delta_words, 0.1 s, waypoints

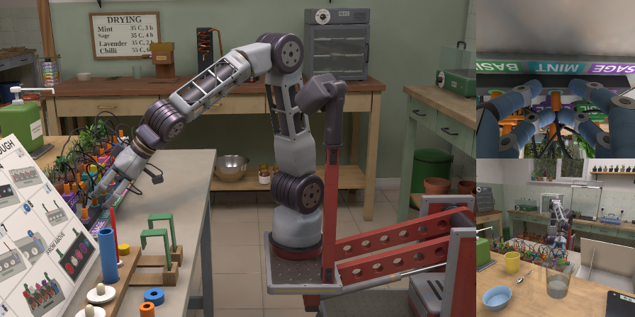R -345 440 1103, -66 75 -8, 9 -2 -100, 29, tips 18 -23 147, 18 23 146, -18 10 144, -18 -8 144. Base. Camera 1295, -1 30 95, 100 2 0

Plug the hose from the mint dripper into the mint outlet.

R near 1 open 1t500500500i500500500m500516503r500482503 B500499500
